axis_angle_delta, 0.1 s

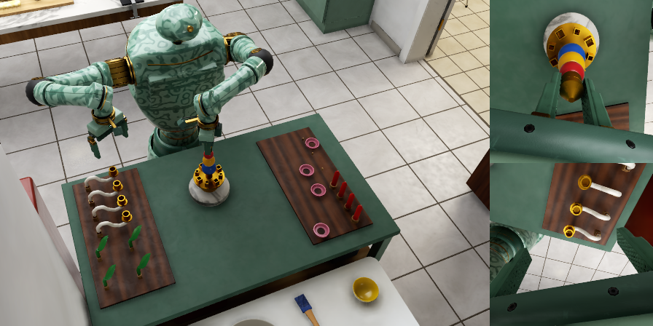R 443 -336 302, 0 -1 -100, 50 -86 1, 110. L 526 -28 250, 0 0 -100, -89 45 0, 26. Base. Camera 1548 -370 1509, -57 27 -78, 38 92 4

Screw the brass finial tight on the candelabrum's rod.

right position: 0.0 0.0 0.0
left position: -0.1 -0.1 -0.1; rotation: 0.00 0.00 -1.00 27.0; gripper: 0.0
base: 0.0 0.0 0.0
